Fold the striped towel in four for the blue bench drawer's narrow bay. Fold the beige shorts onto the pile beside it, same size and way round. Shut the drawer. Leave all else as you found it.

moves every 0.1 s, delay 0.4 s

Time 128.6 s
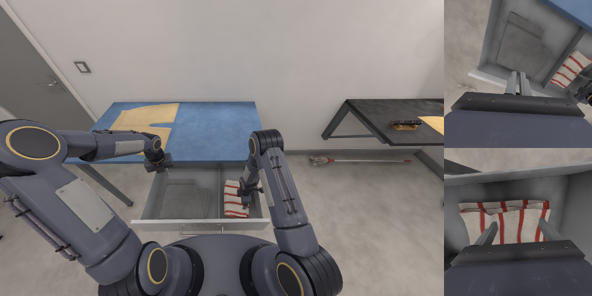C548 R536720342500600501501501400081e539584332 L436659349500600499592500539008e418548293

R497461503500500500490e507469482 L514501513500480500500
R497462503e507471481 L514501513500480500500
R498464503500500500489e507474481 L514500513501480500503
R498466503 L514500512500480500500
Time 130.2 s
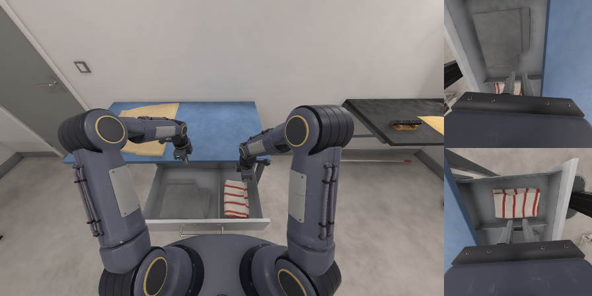C548 R532667350500600500501500400020e550547305 L457660370500600499510501599013e436555311

hold
hold
R500500499
hold
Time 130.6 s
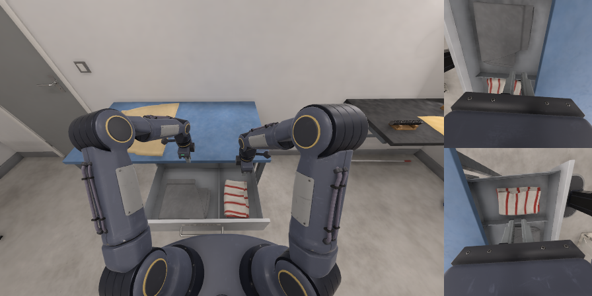C548 R531660353500600500501500400015e552545302 L459660372500600499500501600013e439555312

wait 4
B500501500
B502506500
B505512500
L498500499 B508519500
B510524500
B512531500
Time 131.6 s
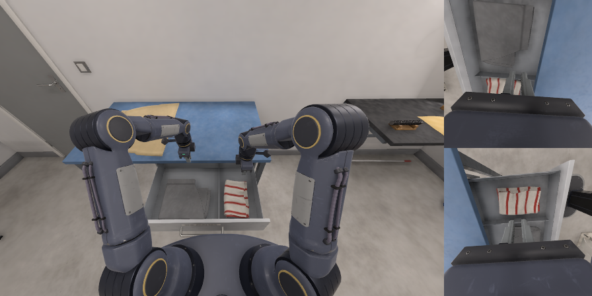C548 R530660353500600500501500400015e551545302 L459660372500600499500501600013e438556313

B514536500
B517542500
B519547501
B520551501
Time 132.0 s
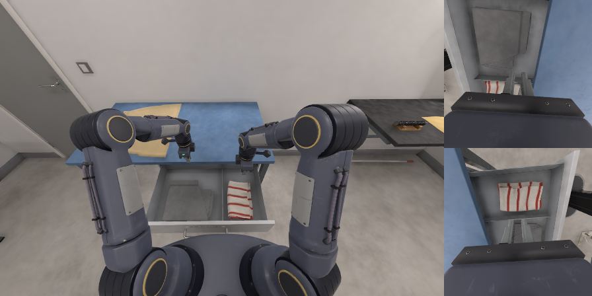C548 R531660353500600500501500400015e549545303 L459660372500600499500501600013e437556313

B522556500
B524559500
B525563500
B526566500
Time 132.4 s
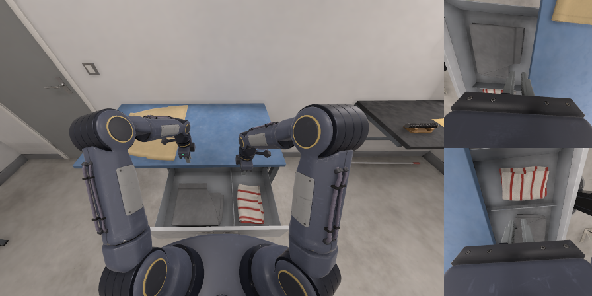C548 R530660353500600500501500400015e548545303 L459660372500600499500501600013e435556314

B527567500
B528570501
B528570501
B528571500
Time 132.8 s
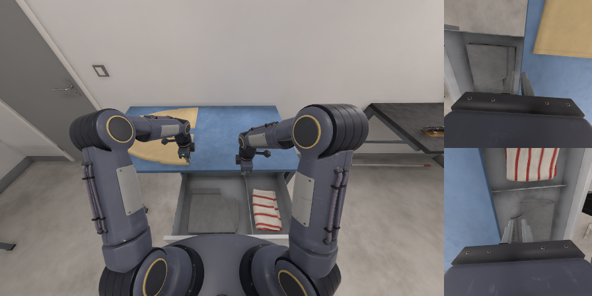C548 R531660353500600500501500400015e548545303 L459661372500600499500501600013e435556313

B528570500
B528570501
R500499499 B527568501
B526567500
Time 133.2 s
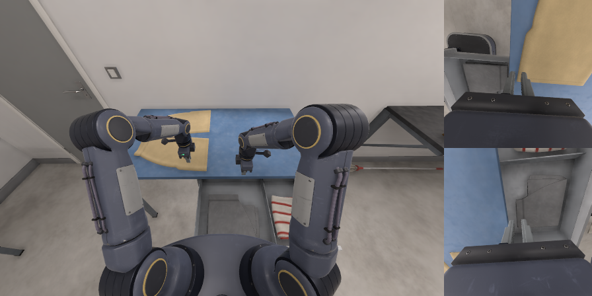C548 R531660353500600500501500400015e548545304 L459660372500600499500501600013e435555314

L500499499 B525563500
B524560500
B522555500
B521552500
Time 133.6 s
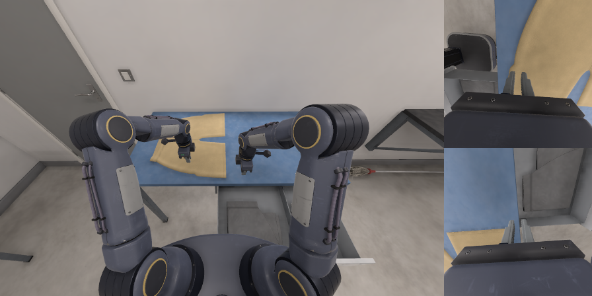C548 R531660353500600500501500400015e549545303 L459661372500600499500501600013e436555313

B519547501
B517542501
B514536500
B512530500
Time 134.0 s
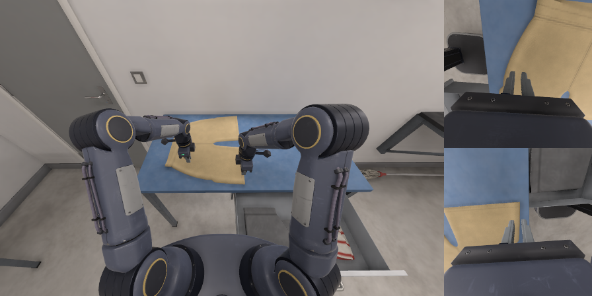C548 R531660353500600500501500400015e552545302 L459660372500600499500501600013e439555312

B510524500
B507517500
B504512500
hold
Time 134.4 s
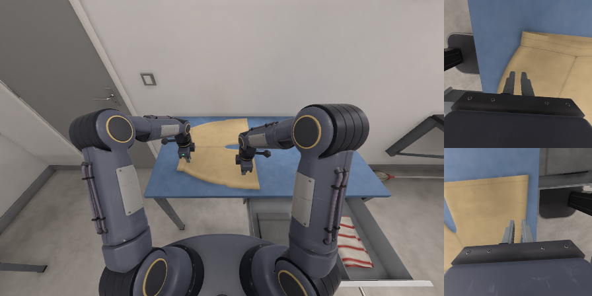C548 R531660353500600500501500400015e550545302 L459660372500600499500501600013e437555313

hold
hold
hold
hold
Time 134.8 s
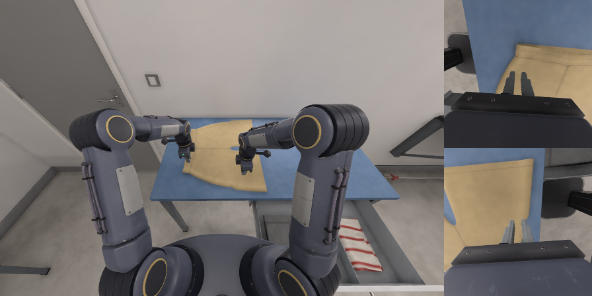C548 R531660353500600500501500400015e552545302 L459660372500600499500501600013e439555312

hold
hold
hold
R500509505 L503509505
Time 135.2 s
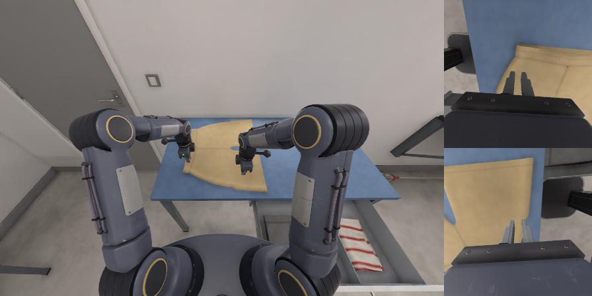C548 R531660353500600500501500400015e551545302 L459660372500600499500501600013e439555312

R499519511 L506519512
R499524514 L507523515
R499523513 L507521514
R500520512 L507519512
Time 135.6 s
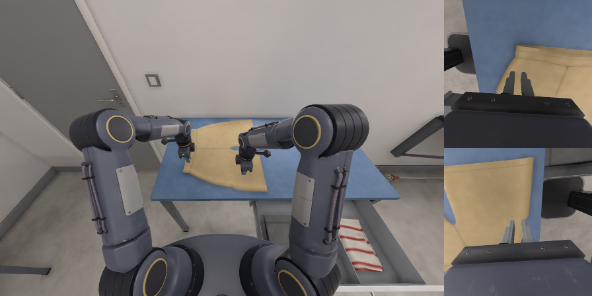C548 R530661354500600500501500400015e551546304 L459662373500600500500500600013e439556314

R500519510 L506519511
R499519509500501500500 L505518510
R499518509 L504517509
R500515507 L504515507
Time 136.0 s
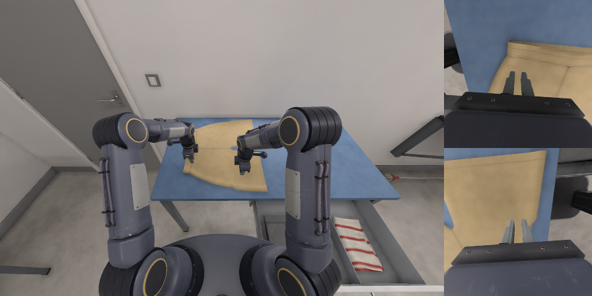C548 R530671360500600500501500400015e548553311 L462671379500600499500501600013e442564320

R500515505 L503515506501500500500
R500514503 L502514504
R500512502 L501512502
R500511500 L501511500
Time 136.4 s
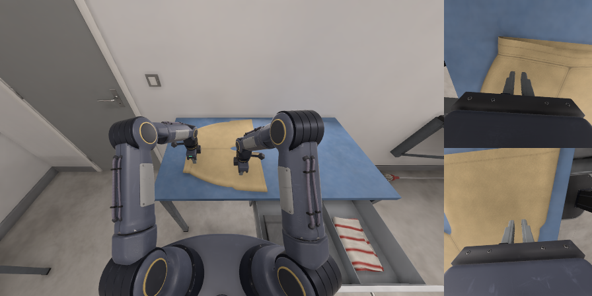C548 R530679363500600499500499400015e546559317 L464679383500600499500501600013e445571325

R500511499 L501510499
R500509499 L500510499
R501508500 L500509499
R501508499 L500507499
